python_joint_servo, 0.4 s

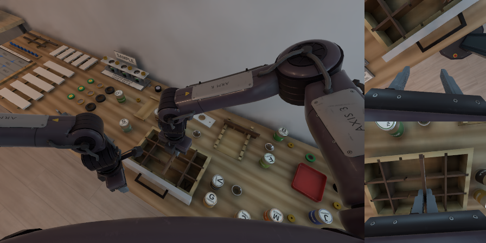R joints 91 3 -119 89 -61 1 26, 420 26 121, 0 0 -100, -50 -87 0, 5. L joints 93 54 -126 129 -62 -18 92, 309 210 132, 0 0 -100, -92 -38 0, 66. Torso joints 867. Base. Head 0 55. Camera 128 2 747, 57 0 -82, 0 -100 0
right.servo_j([1.589, 0.052, -2.077, 1.550, -1.063, 0.021, 0.454])
right.gripper.move(0.005)
left.servo_j([1.631, 0.949, -2.193, 2.246, -1.086, -0.317, 1.601])
left.gripper.move(0.066)
torso.move(0.867)
base.move(0.000, 0.000, 0.000)
head.move(-0.003, 0.958)

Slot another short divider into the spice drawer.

right.servo_j([1.539, 0.036, -2.105, 1.508, -1.031, -0.007, 0.434])
right.gripper.move(0.000)
head.move(-0.004, 0.956)
